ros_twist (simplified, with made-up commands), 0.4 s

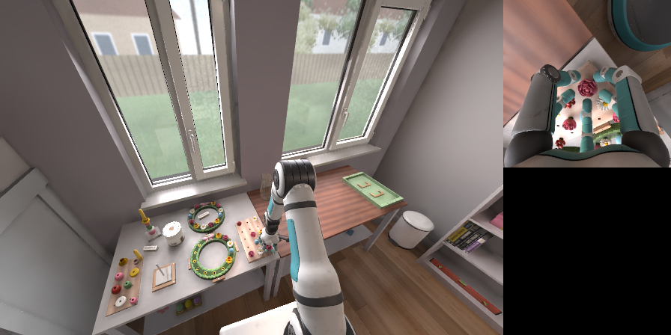R 506 -70 48, 0 1 -100, 0 100 1, 44, tips 0 -30 146, 29 -9 146, 17 24 146, -18 24 147, -28 -9 146. Camera 28 163 965, 79 -22 -58, -26 -96 0

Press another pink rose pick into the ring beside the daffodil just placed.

twist: {linear: {x: -0.001, y: 0.000, z: -0.006}, angular: {x: 0.00, y: 0.00, z: 0.00}}
gripper: {position: 0.044}
thumb: {thumb_x: 0.000, thumb_y: 0.000, thumb_z: 0.000}
index: {index_x: 0.000, index_y: 0.000, index_z: 0.000}
middle: {middle_x: 0.000, middle_y: 0.000, middle_z: 0.000}
ring: {ring_x: 0.000, ring_y: 0.000, ring_z: 0.000}
little: {little_x: 0.000, little_y: 0.000, little_z: 0.000}
